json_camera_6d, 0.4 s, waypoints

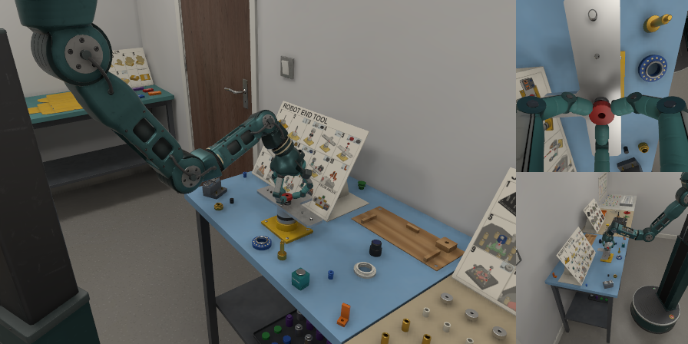R 85 78 1154, 1 90 44, -100 1 1, 27, tips 0 -22 135, 18 11 135, -19 11 136. Base. Camera 1529, -2 -90 -44
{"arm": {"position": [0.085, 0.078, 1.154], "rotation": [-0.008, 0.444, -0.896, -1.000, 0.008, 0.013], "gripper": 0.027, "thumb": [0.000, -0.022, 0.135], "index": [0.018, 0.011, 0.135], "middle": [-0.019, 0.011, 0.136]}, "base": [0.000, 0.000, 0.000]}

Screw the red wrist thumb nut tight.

{"arm": {"position": [0.085, 0.078, 1.154], "rotation": [-0.775, 0.290, -0.561, -0.632, -0.333, 0.700], "gripper": 0.012, "thumb": [0.000, -0.019, 0.133], "index": [0.012, 0.008, 0.132], "middle": [-0.012, 0.007, 0.132]}, "base": [0.000, 0.000, 0.000]}
